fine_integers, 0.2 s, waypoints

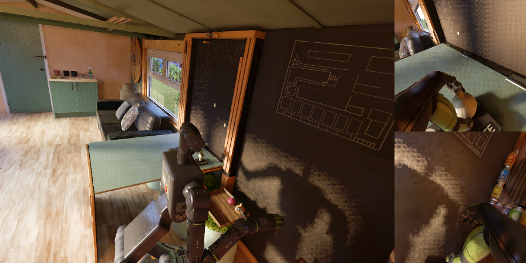R 488 -281 930, 77 7 -63, 63 -19 75, 70, tips 15 4 124, 21 89 125, 4 90 125, -12 90 122, -28 92 108. L 451 734 811, 43 10 -90, -9 -98 -16, 50, tips 15 -10 125, 24 -75 126, 6 -75 125, -10 -42 56, -22 -42 51. Base. Camera -279 -902 1761, 35 86 -37, 94 -33 11
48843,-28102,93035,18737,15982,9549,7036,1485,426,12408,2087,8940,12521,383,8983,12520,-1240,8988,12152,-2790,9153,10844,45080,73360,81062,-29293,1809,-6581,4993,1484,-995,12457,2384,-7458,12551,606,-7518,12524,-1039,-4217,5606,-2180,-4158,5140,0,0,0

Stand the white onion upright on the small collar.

48841,-28111,93035,18743,15977,9567,6981,1480,375,12415,2086,8958,12520,384,8923,12594,-1243,8970,12153,-2785,9126,10884,44995,73364,80616,-29280,1811,-6595,3535,1610,-2312,12369,2357,-6818,12453,590,-6749,12334,-1061,-4244,5571,-2139,-4153,5139,4,-4,0
